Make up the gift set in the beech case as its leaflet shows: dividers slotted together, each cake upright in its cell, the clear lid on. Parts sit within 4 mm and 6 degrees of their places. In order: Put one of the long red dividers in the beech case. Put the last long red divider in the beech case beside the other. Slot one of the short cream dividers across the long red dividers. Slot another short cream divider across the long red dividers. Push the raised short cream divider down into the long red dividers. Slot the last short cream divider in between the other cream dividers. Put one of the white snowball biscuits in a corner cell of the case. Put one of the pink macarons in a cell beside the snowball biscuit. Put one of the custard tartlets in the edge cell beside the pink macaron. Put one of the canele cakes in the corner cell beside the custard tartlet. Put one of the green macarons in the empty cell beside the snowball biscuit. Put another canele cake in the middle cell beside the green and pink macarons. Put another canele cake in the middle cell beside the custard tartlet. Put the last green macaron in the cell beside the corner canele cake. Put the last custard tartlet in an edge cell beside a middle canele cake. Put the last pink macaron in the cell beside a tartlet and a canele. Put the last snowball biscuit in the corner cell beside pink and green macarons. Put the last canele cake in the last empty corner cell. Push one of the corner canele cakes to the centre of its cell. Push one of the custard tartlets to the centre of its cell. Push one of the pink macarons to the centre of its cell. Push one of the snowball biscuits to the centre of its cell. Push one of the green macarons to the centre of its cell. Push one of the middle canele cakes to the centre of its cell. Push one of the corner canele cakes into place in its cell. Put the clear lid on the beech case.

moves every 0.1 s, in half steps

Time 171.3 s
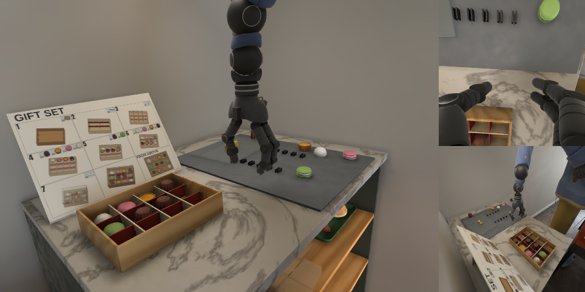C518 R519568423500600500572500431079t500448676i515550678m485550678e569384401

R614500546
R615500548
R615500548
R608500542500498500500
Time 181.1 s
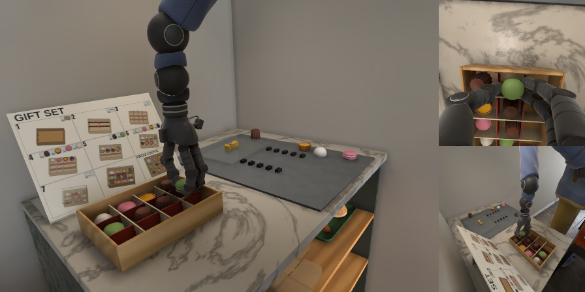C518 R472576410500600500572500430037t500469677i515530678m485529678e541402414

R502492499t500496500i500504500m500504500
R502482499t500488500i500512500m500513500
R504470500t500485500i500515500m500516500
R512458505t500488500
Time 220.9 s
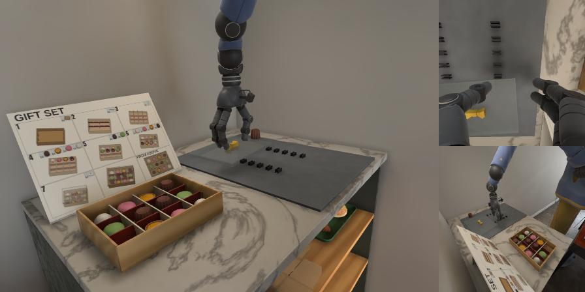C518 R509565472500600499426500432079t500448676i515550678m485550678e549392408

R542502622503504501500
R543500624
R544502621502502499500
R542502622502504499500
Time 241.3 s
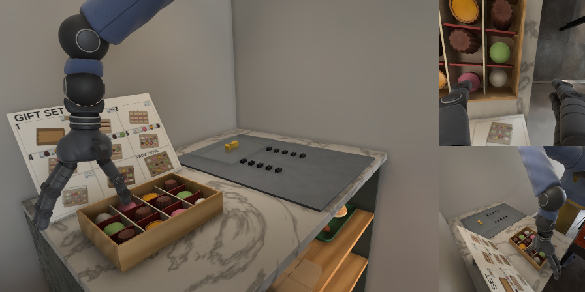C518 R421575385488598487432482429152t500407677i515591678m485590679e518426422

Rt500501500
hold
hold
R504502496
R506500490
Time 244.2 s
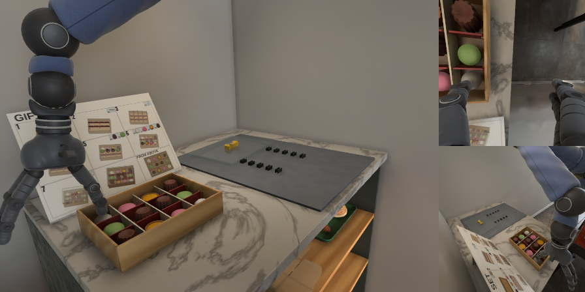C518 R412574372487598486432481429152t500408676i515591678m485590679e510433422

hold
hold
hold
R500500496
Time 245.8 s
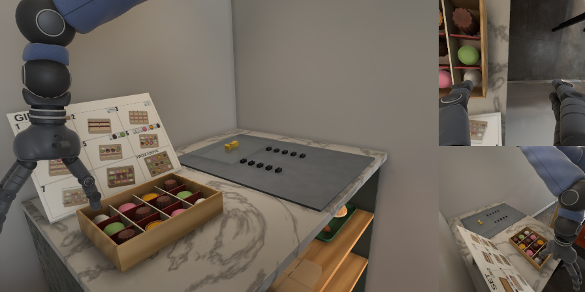C518 R411567370486598486432480429152t500410677i515591678m485590679e511430421

hold
hold
R514496488
R529494477
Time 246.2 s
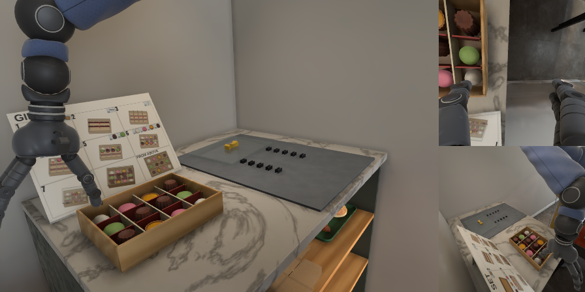C518 R411567370486598486432480430152t500408677i515591678m485590679e512429421

R547494464e510488497
R557498456502500499500
R548514465
R525530479
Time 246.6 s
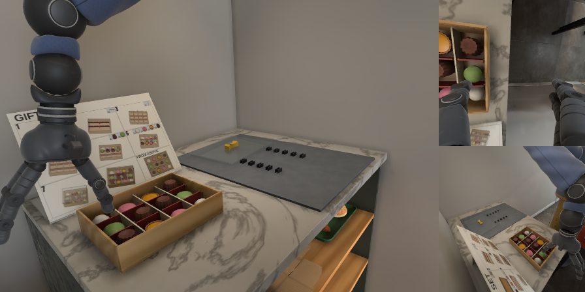C518 R421567362486598487432481429152t500408677i515591678m485590679e514427421

R510540493
R504536498
R504526498
R503512496
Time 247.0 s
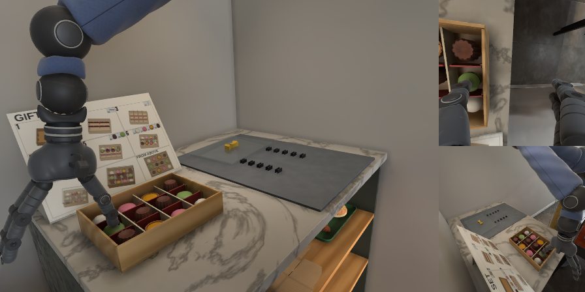C518 R422575361487598487432481429152t500407676i515591678m485590679e512433422

R503508496t500501500
R504506498
hold
Rt500502501
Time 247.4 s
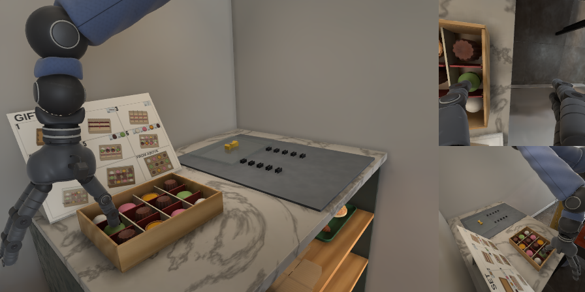C518 R422576361488599488432483429152t500407676i515591678m485590679e511434422

hold
R502502495t500503501
R503500492
R506500490
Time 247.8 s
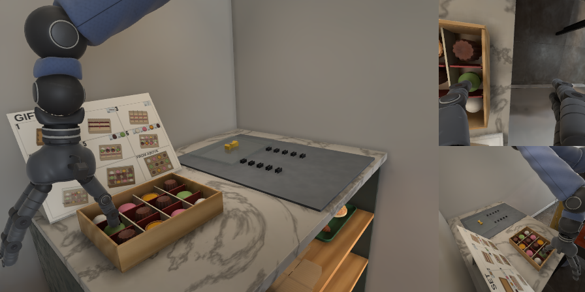C518 R422576361488599488432483429152t500407676i515591678m485590679e511434422

R505500488
R505500488
R504500489t500503502
Rt500504502
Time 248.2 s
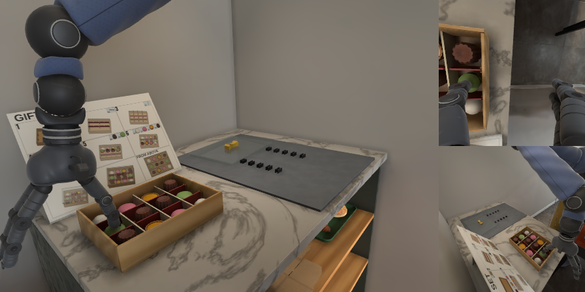C518 R423576360488599488432483429152t500407676i515591678m485590679e511434423

R504498494
R503482496495502503500
R502464495t500504502
R503454496496502504500t500501501e521462494
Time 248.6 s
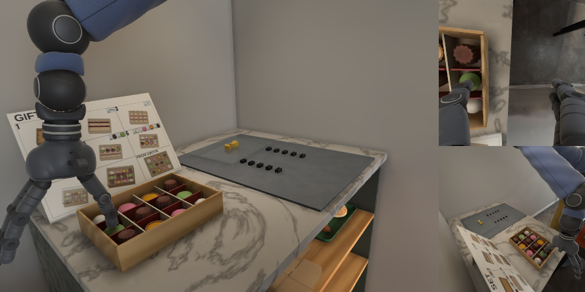C518 R423572359487598486432481429152t500410678i515591678m485590679e513431422

R501454497t500498499e519462493
R501470497
R502488499
hold
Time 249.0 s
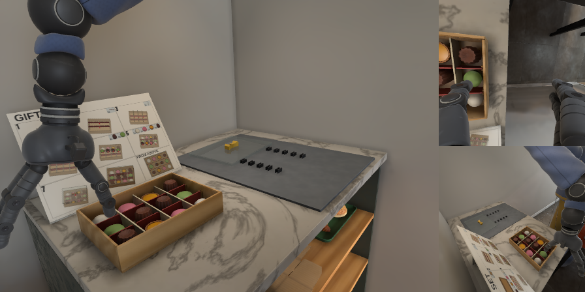C518 R423566359486598485432479430152t500409677i515591678m485590679e515425421

hold
R512496507
R524496517
R542494535500500500500
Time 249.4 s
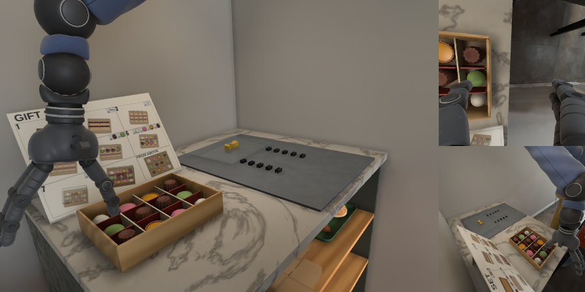C518 R425567361486598485432479430152t500408677i515591678m485590679e518423421

R554496547
R553504545502500499500
R542514535
R523522520
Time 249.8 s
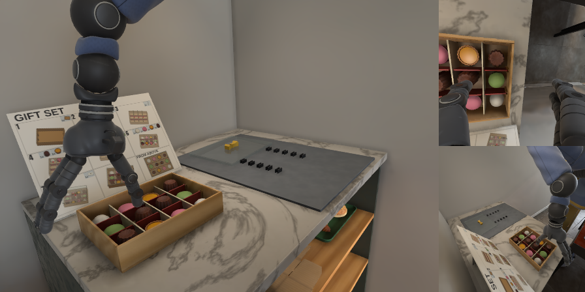C518 R435568370486598486432480430152t500408677i515591678m485590679e526416419

R510524506
R504520500
R502514499
hold
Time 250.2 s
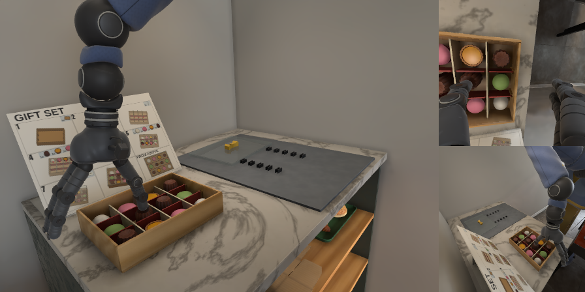C518 R436571371487598487431482430152t500408676i515590678m485590679e524418420

R504510498496500502500
hold
hold
hold
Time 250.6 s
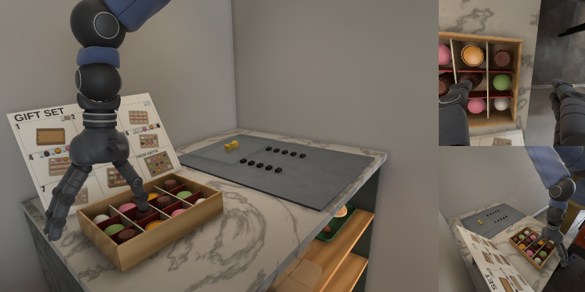C518 R436572371489599488431484429152t500408676i515591678m485590679e523419420

hold
R499502498
R497496499t500501501
R494496501e506496499
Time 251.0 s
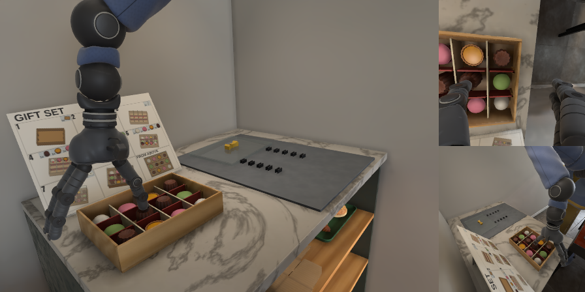C518 R436572372488598487431483430152t500407676i515591678m485590679e523418420

R491496500
R493498499
R493498499t500502501
hold
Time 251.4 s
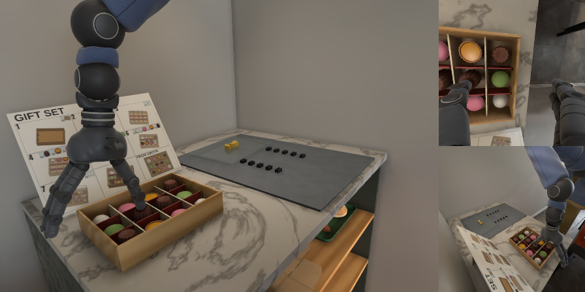C518 R434571372488598487431482430152t500407676i515591678m485590679e523418420

Rt500503501
R500492496
R500484496496498506500
R503478496t500502501
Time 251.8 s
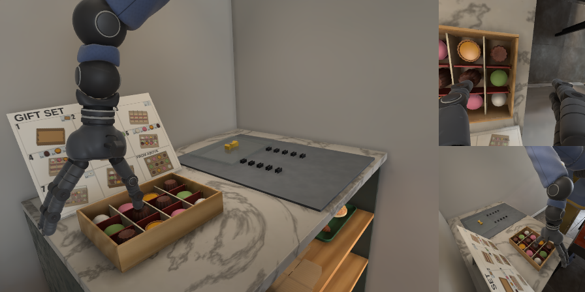C518 R434570372486598485432480430152t500409677i515591678m485590679e524417420

R505478497497500504500t500499500
R501484497
Rt500499499
R502498499
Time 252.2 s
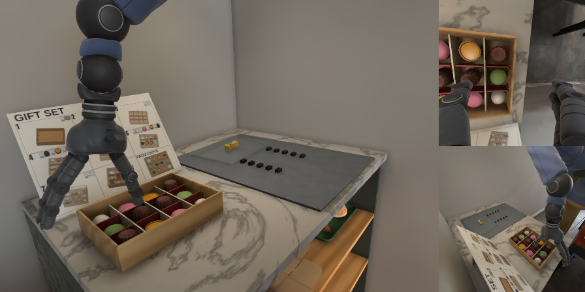C518 R434568372485598484432478430152t500408677i515591678m485590679e526415419

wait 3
R504496498
R504496498
hold
hold
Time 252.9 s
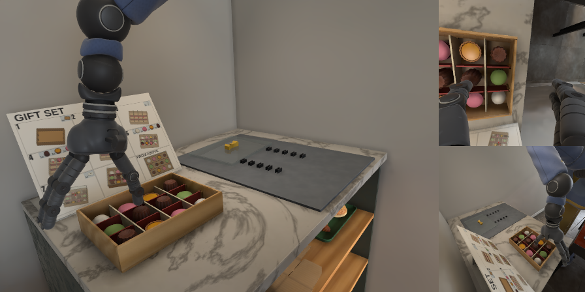C518 R434568372485598484432478430152t500408676i515591678m485590679e527415419

R504480498
R505460502
R511436513
R518420527
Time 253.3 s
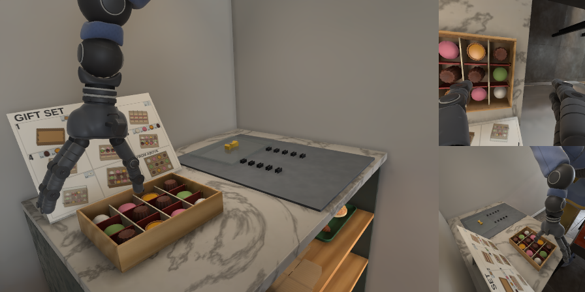C518 R435558374485598485432478430152t500408676i515591678m485590679e531409417

R531422554506500495500
R542438575512500488500e521430461
R548462588518500482500
R546482589521500479500
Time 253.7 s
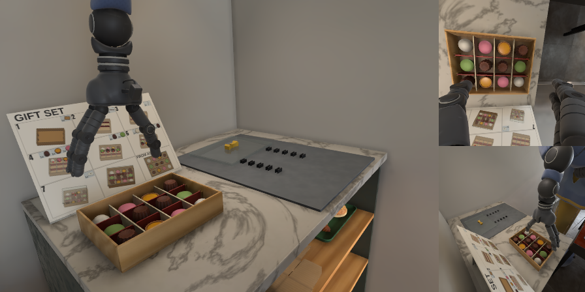C518 R444548390494600494431491429152t500408676i515590678m485590679e537394409

R536494569516500483500
R525498546509500491500
R517498521
hold
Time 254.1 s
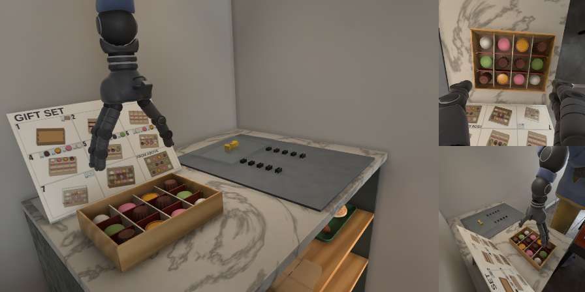C518 R449547399499600499430499428152t500408676i515591678m485590679e535390406

R504496498502500499500
hold
R499500498
R499510503499500503500
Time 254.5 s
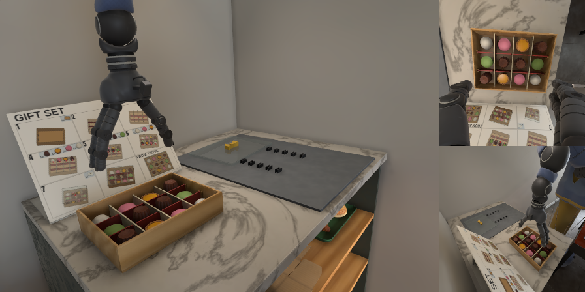C518 R449548399500600500430500428152t500408676i515591678m485590679e535390405

R498526510496500504500
R495552521488500512500
R488572530484500517500e519568547
R490576529484500517500e511568544
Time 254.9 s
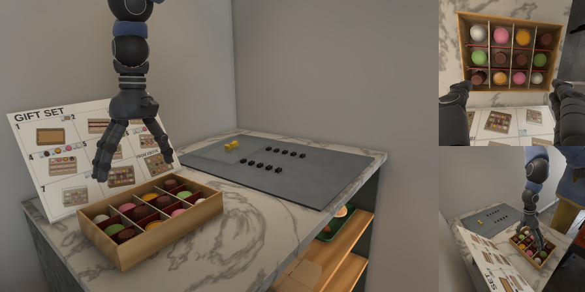C518 R446560404491599491431487429152t500408676i515591678m485590679e537399412

R492566520488500512500
R495548509
R501536502
R501522497
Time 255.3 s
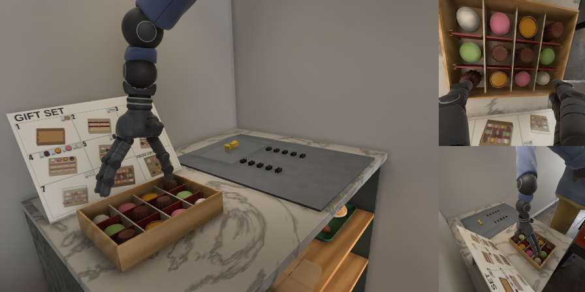C518 R445571406488598487431482430152t500408676i515590678m485590679e537408417

R504512498501500502500
R504504500
hold
hold
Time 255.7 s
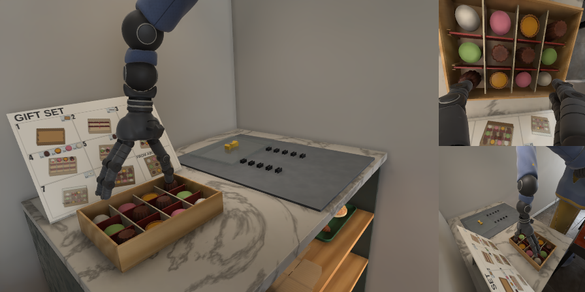C518 R445572406488598488431483429152t500408676i515591678m485590679e536409418

R502502499
R501500497t500499500
R502500495
hold
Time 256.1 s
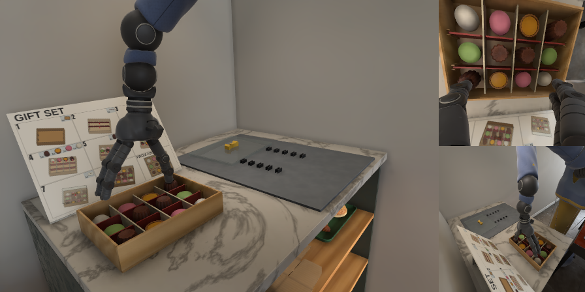C518 R445572406488599488431483429152t500408676i515591678m485590679e536409418

R502500495
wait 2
R503498496t500501501
R503488496
R504478498
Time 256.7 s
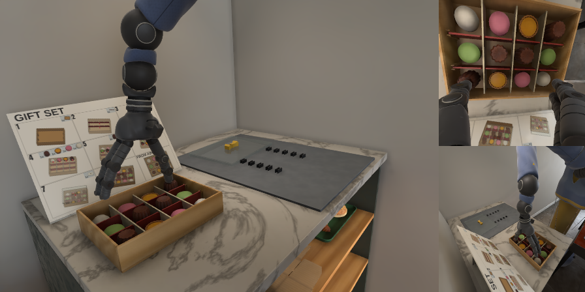C518 R445571406487598487432482429152t500408677i515591678m485590679e536408417

R504470498496502502500
R504470498496500502500
R504480498
hold
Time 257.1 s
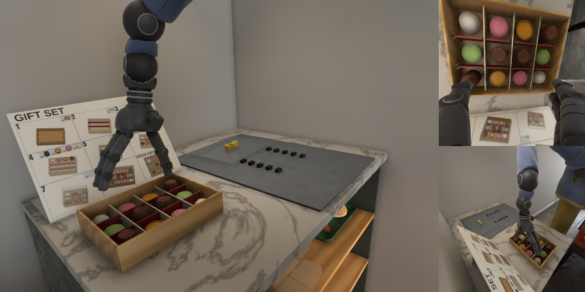C518 R445566405487598486432481430152t500408677i515591678m485590679e539405416

hold
hold
hold
R513484505504502498500
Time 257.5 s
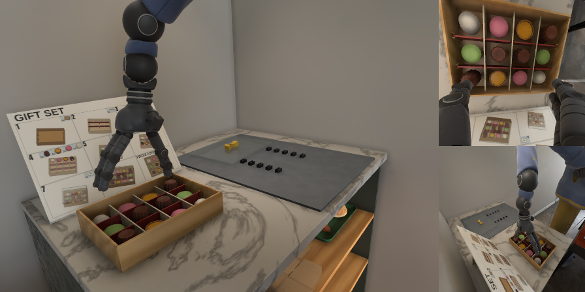C518 R445566406487598486432481430152t500408677i515591678m485590679e539406416

R529468513506502495500
R550446524514500488500
R563434529520498481500
R555440526518500482500t500500499e489438456
